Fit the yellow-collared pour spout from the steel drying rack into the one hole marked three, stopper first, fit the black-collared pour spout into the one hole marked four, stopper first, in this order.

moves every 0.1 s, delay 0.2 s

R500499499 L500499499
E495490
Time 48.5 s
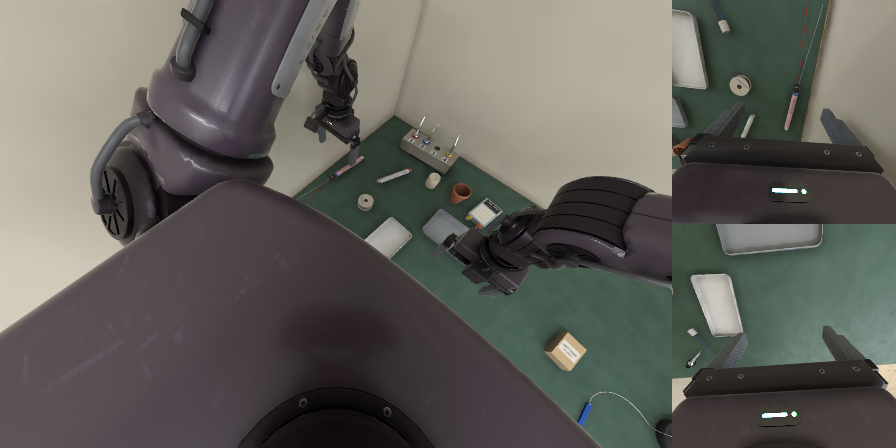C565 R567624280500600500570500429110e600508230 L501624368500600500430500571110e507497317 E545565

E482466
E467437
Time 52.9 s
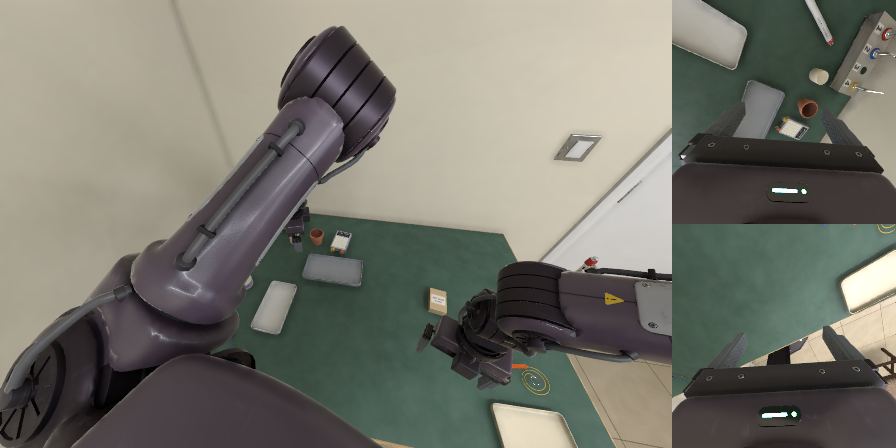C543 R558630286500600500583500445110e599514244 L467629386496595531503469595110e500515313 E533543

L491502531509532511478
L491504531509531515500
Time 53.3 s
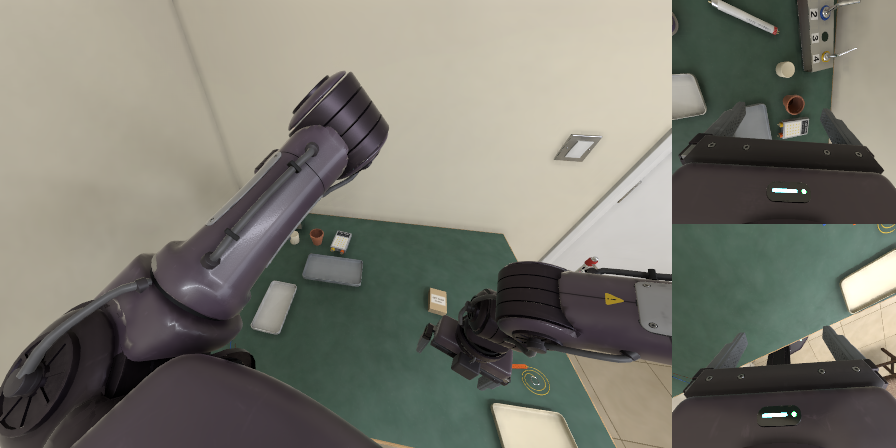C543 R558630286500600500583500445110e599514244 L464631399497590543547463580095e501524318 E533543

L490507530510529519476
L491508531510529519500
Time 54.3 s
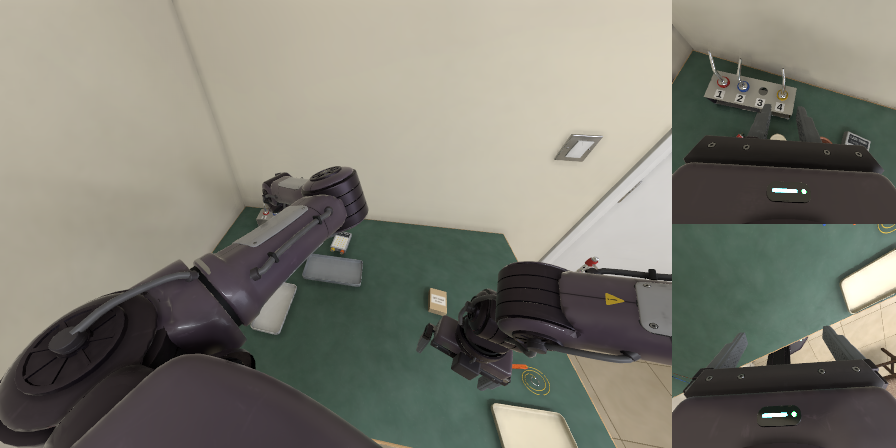C543 R558630286500600500583500445110e599514243 L456639427501571570600499500036e499553326 E533543

hold
hold
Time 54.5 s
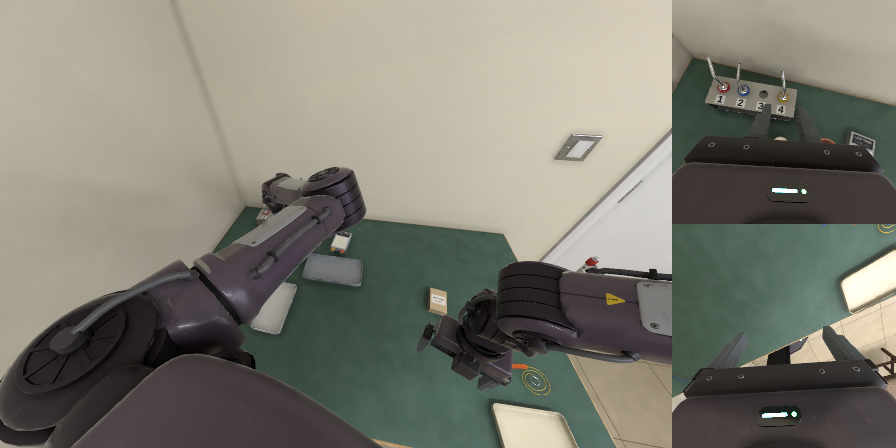C543 R558630286500600500583500445110e599514244 L456639428502571571600500498036e498554326 E533543

hold
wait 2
L501498497
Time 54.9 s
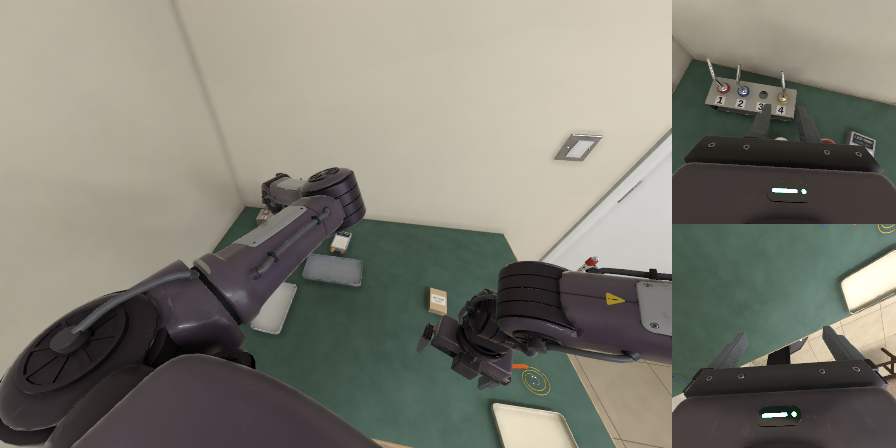C543 R558630286500600500583500445110e599514244 L456639428502571571600500498036e498554326 E533543

hold
hold
hold
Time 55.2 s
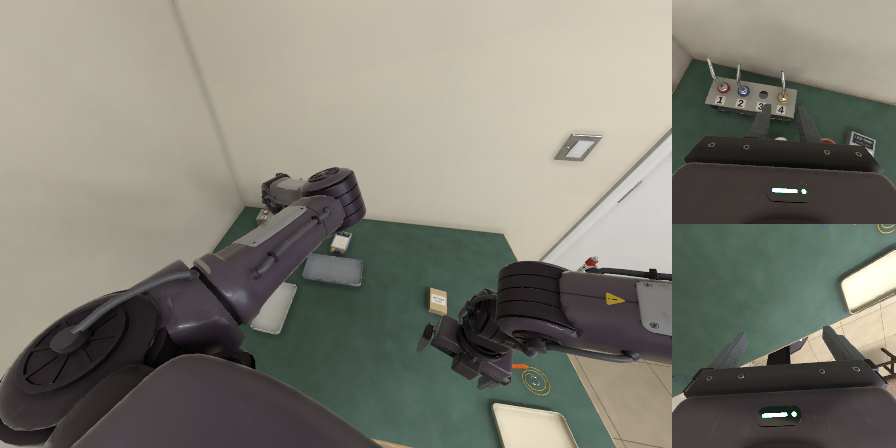C543 R558630286500600500583500445110e599514244 L456639427502571571600500498036e499554326 E533543

L500503504
L500509509
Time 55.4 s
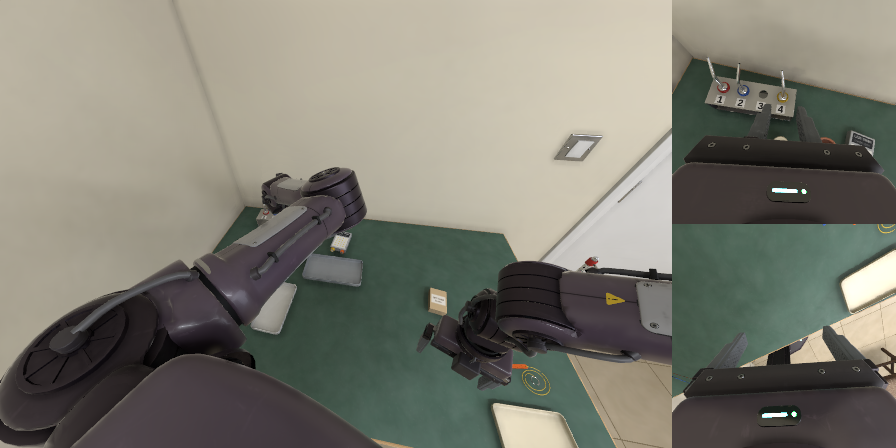C543 R558630286500600500583500445110e599514244 L456639427502571571600500498036e499554326 E533543

L500515514
L500518517
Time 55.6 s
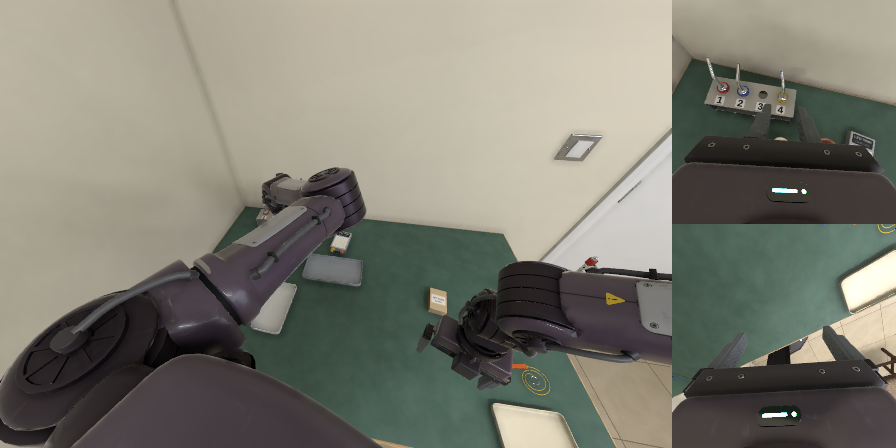C543 R558630286500600500583500445110e599514244 L456641430502571570600499498036e497555327 E533543

L500518517
L500515515
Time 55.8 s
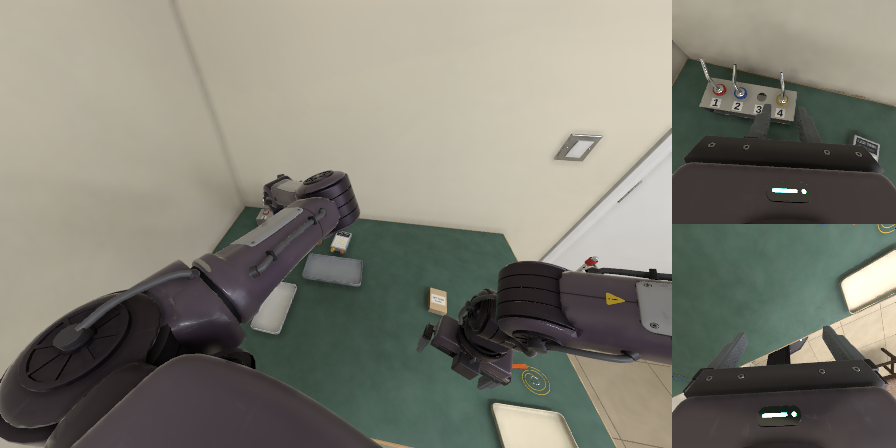C543 R558630286500600500583500445110e599514244 L456644433502571570600499498036e493559329 E533543

L500513513
L500512512
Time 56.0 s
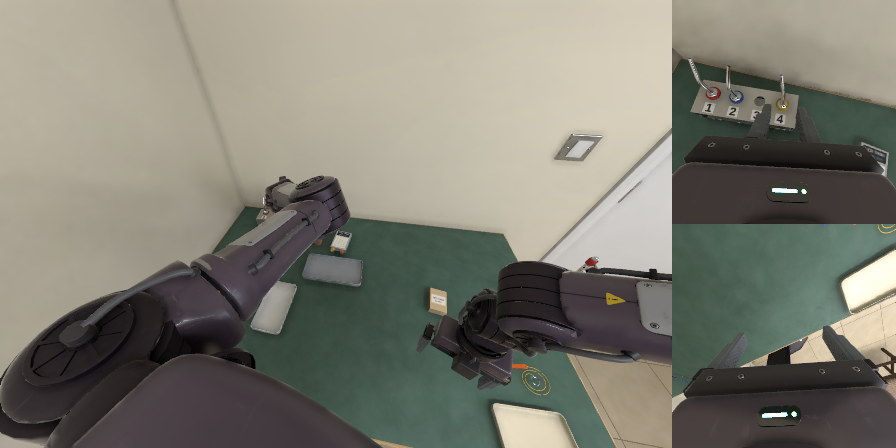C543 R558630286500600500583500445110e599514243 L456649436502571570600500498036e489562331 E533543

L501511511
L501508508
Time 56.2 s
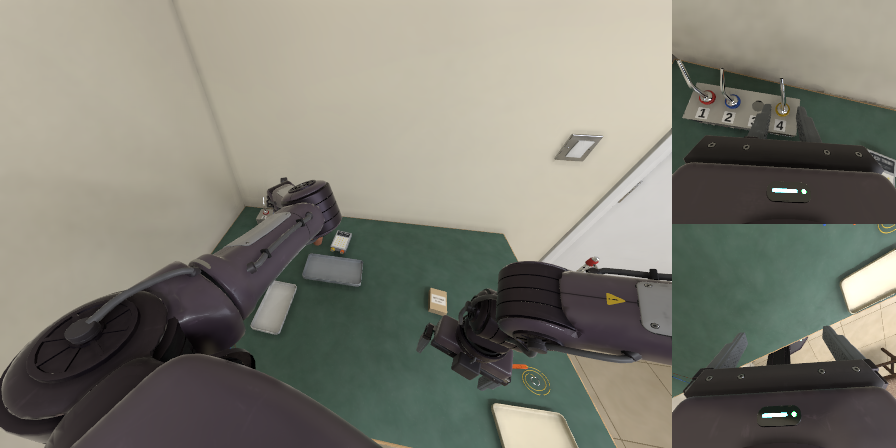C543 R558630286500600500583500445110e599514243 L456652440502571570600499498036e486565332 E533543

L500504505
L500502502
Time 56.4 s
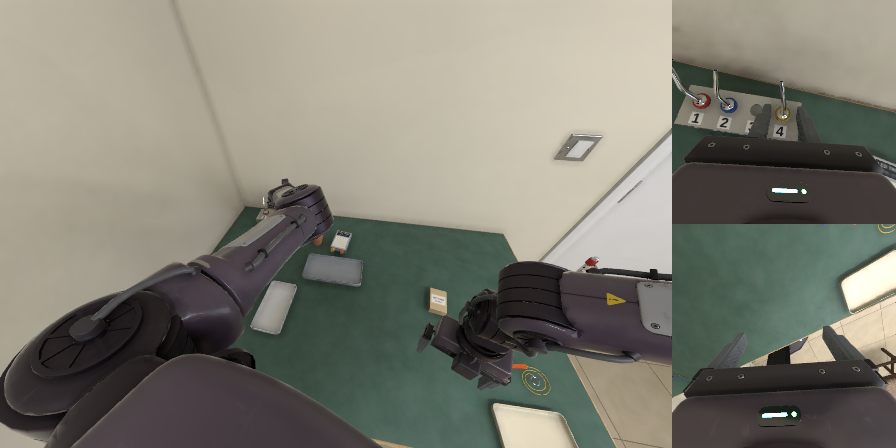C543 R558630286500600500583500445110e599514243 L457655443501571570600500498036e483567333 E533543

hold
hold
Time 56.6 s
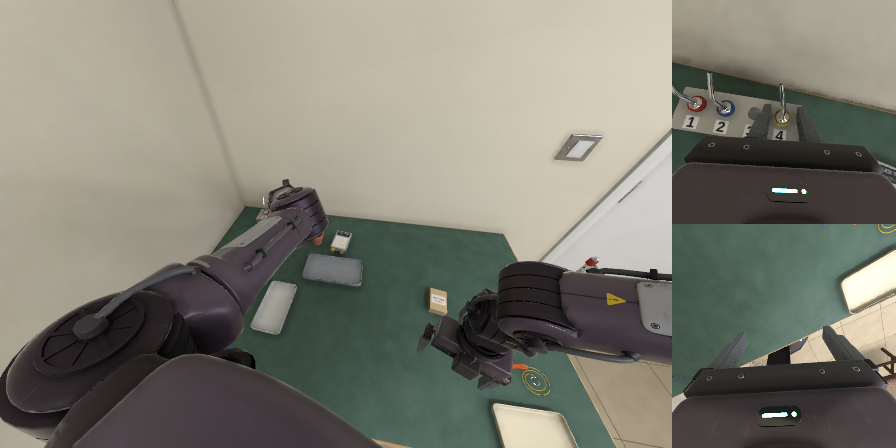C543 R558630286500600500583500445110e599514243 L457656444502571570600499498036e481568333 E533543

L501499498
hold
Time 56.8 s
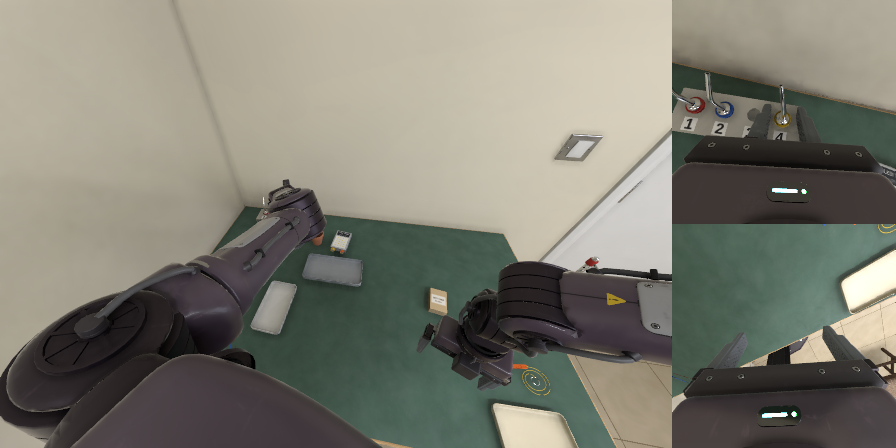C543 R558630286500600500583500445110e599514243 L457656444502571571600499498036e481568333 E533543

hold
hold
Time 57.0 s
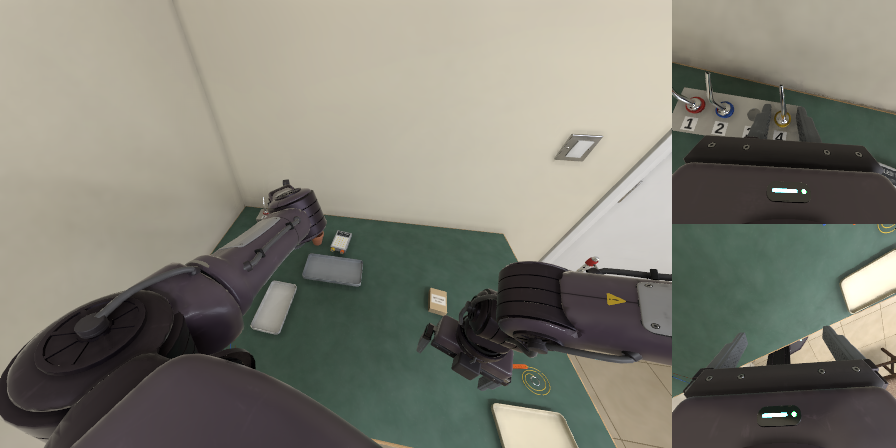C543 R558630286500600500583500445110e599514243 L457656444502571571600499498036e481569333 E533543

L500498498500500501464
hold
hold
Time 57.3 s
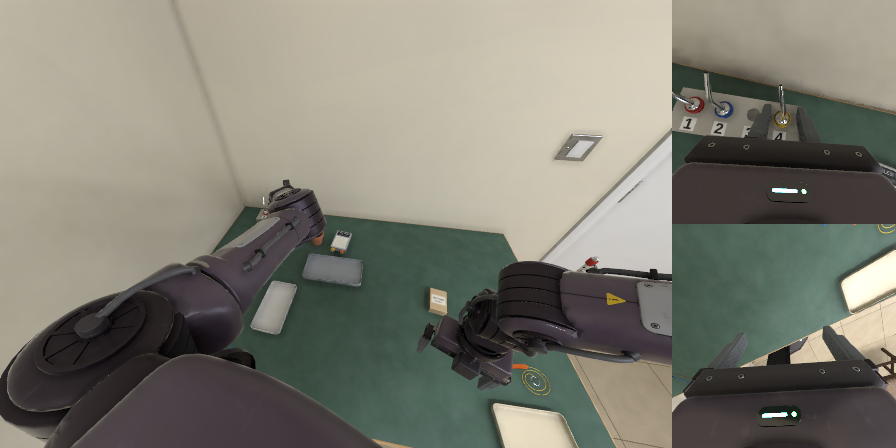C543 R558630286500600500583500445110e599514243 L457656444501571571600500498036e481569333 E533543

hold
hold
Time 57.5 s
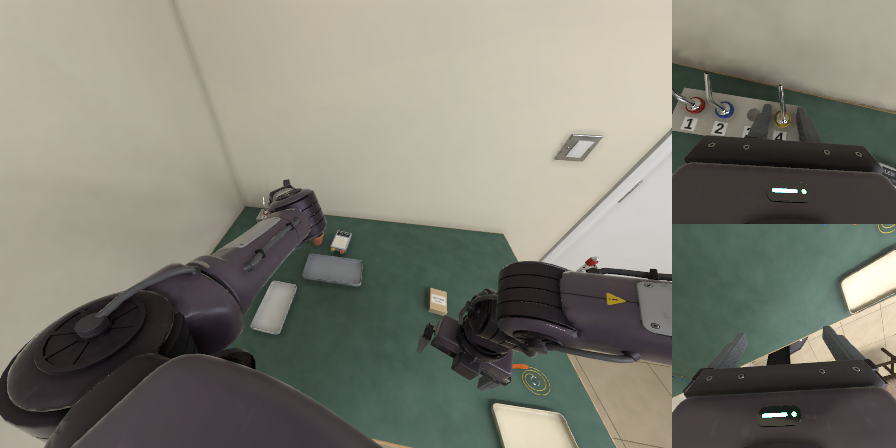C543 R558630286500600500583500445110e599514243 L457656444501571570600500498036e481569333 E533543

hold
hold
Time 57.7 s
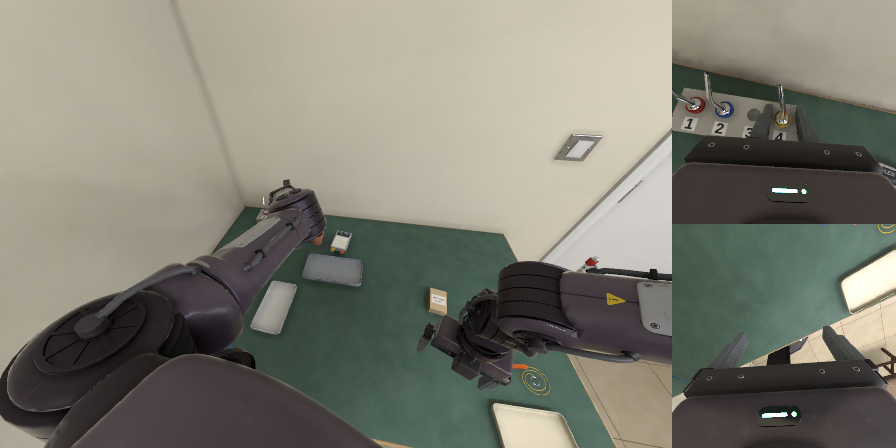C543 R558630286500600500583500445110e599514243 L457656444501571570600500498011e481569333 E533543

hold
hold
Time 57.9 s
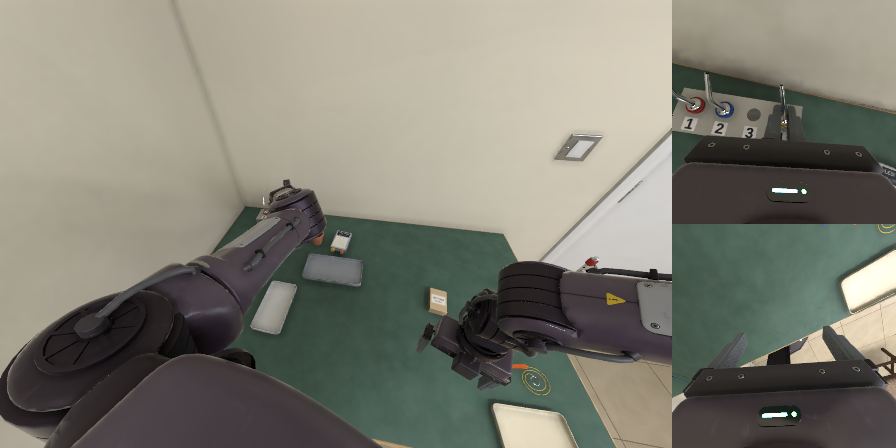C543 R558630286500600500583500445110e599514243 L457656444501571570600500498007e481569333 E533543

hold
L499497498
L499496498
L500494498
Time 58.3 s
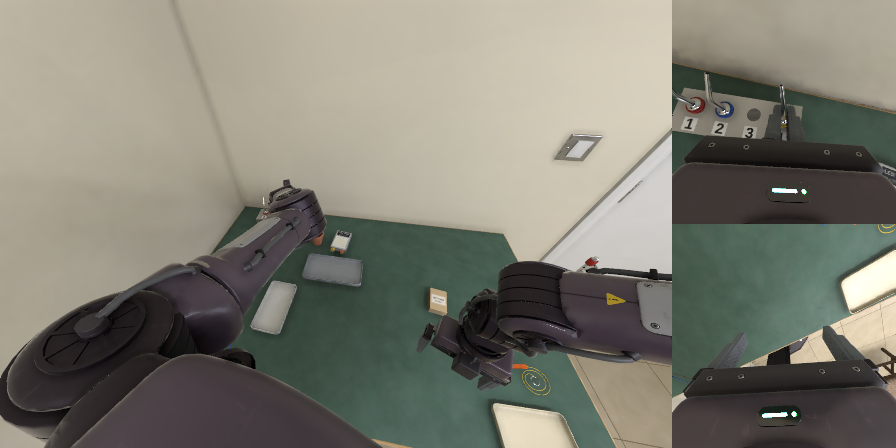C543 R558630286500600500583500445110e599514243 L457656444501571570600500498007e481568333 E533543

L500491498
L500490499
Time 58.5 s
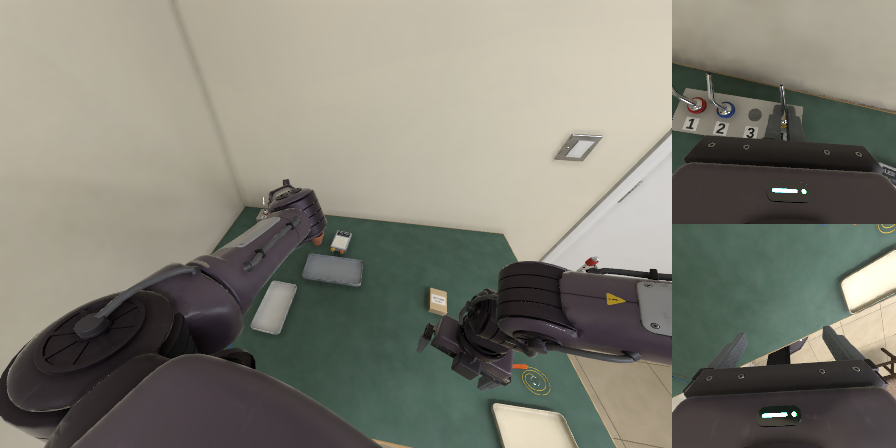C543 R558630286500600500583500445110e599514243 L456655444501571570600500498007e482568333 E533543

L500491499
L500491498
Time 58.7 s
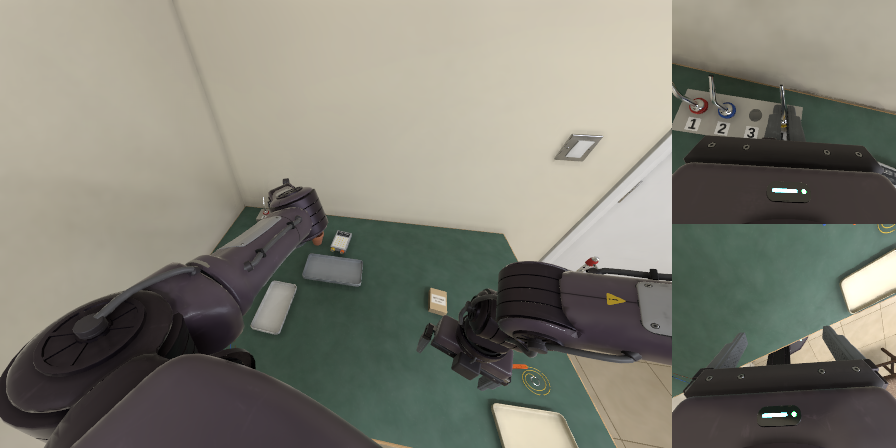C543 R558630286500600500583500445110e599514243 L456653444501571571600500498007e482567333 E533543

L500491498
L501491498
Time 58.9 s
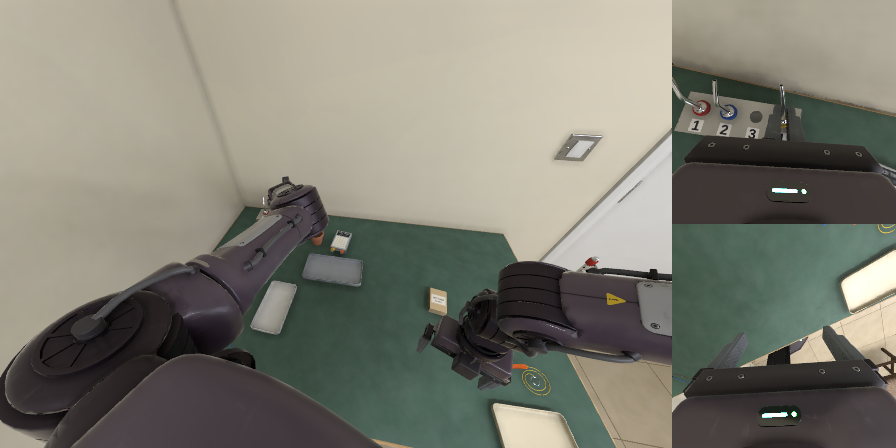C543 R558630286500600500583500445110e599514243 L456652444501571570600500498007e483566333 E533543

L501492498
L501494498
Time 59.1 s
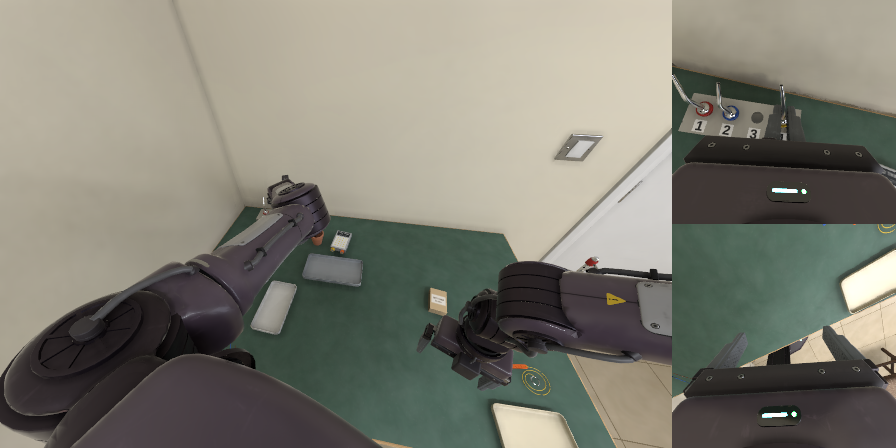C543 R558630286500600500583500445110e599514243 L456650444501571570600500498007e483565333 E533543

hold
hold
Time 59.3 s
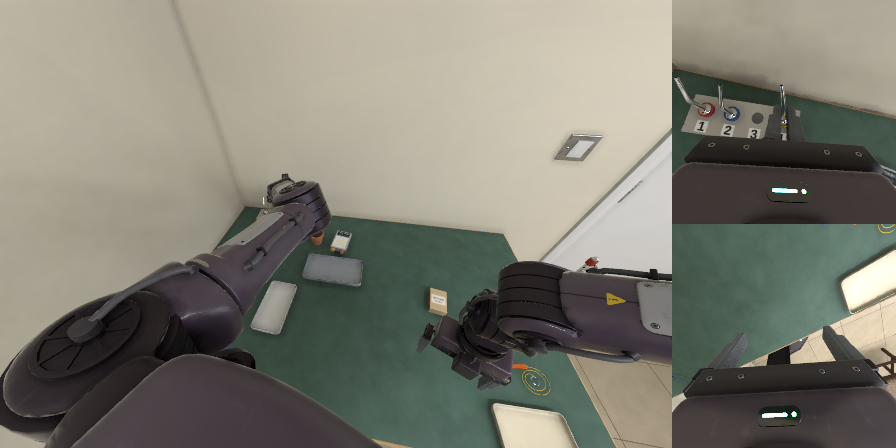C543 R558630286500600500583500445110e599514243 L456649444501571570600500498007e484564333 E533543

hold
L500492499
